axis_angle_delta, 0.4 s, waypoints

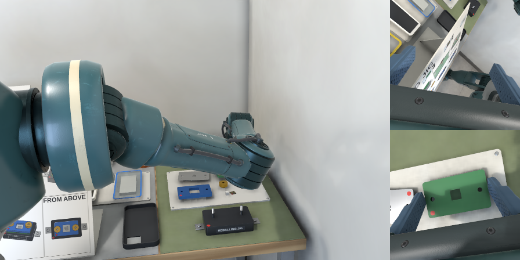R 546 -568 879, 51 -3 -86, -6 -100 0, 92. L 426 35 1212, -11 -73 -68, -87 -26 41, 110. Base. Camera -497 -271 1435, 91 -17 -37, -20 -98 -4

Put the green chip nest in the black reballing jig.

right position: -0.4 0.1 2.6; gripper: 8.2
